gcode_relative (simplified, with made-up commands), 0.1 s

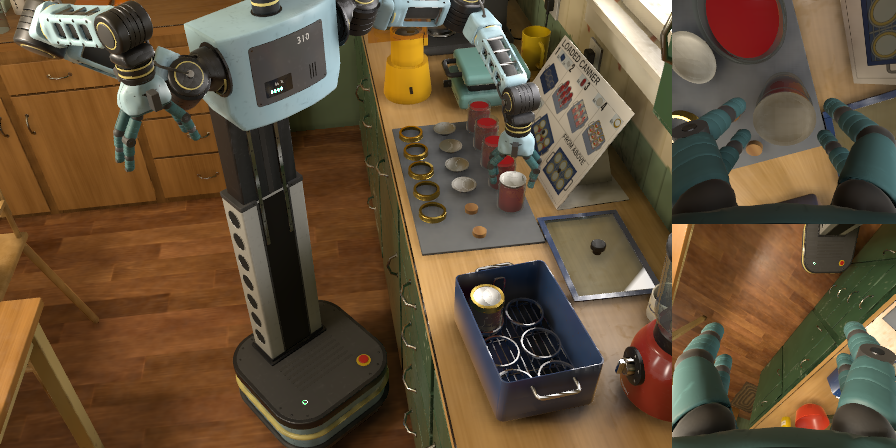R 264 -394 1410, 0 0 -100, 0 100 0, 112, tips 19 -66 131, 19 66 131, -19 66 131, -19 -66 131. L 445 396 1014, 0 0 -100, 83 56 0, 74, tips 19 46 131, 19 -44 131, -19 -44 131, -19 45 131. Base. Camera 1297 -766 2081, -62 44 -65, 63 77 -8

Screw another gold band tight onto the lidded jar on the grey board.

T2 G91 G1 X0.0 Y0.0 Z0.0 A0.0 B0.0 C0.0 S76.3
